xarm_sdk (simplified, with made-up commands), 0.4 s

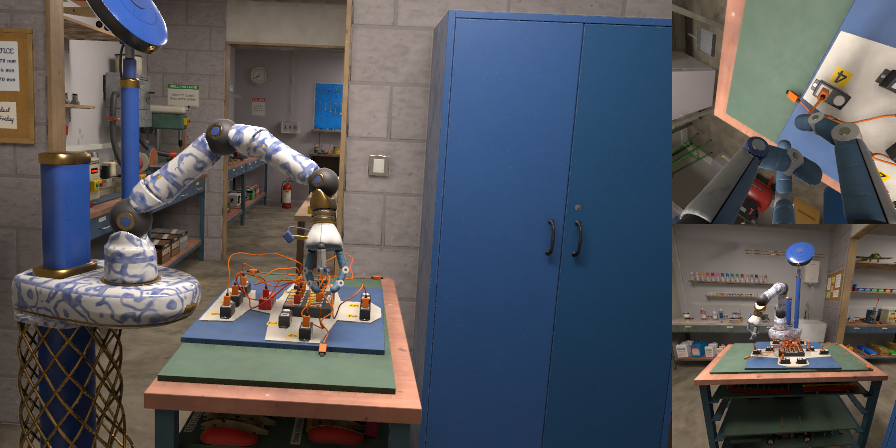R 645 -44 170, 16 -29 -94, -18 93 -32, 34, tips 0 29 102, 20 11 146, -20 12 147. Base. Camera 1186 -1442 555, -34 93 -15, 93 35 4
arm.set_servo_cartesian([644.7, -43.6, 169.7, -161.4, 5.8, -167.3])
arm.set_gripper_position(201)
arm.move_thumb(0.0, 28.6, 102.2)
arm.move_index(19.7, 11.4, 146.3)
arm.move_middle(-19.9, 11.8, 146.6)
base.move(0.0, 0.0, 0.0)

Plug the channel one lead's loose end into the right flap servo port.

arm.set_servo_cartesian([651.1, -58.5, 108.6, -162.7, 2.1, -154.4])
arm.set_gripper_position(200)
arm.move_thumb(0.0, 28.5, 101.5)
arm.move_index(19.6, 11.4, 146.3)
arm.move_middle(-19.8, 11.8, 146.7)
base.move(0.1, 0.0, 0.0)
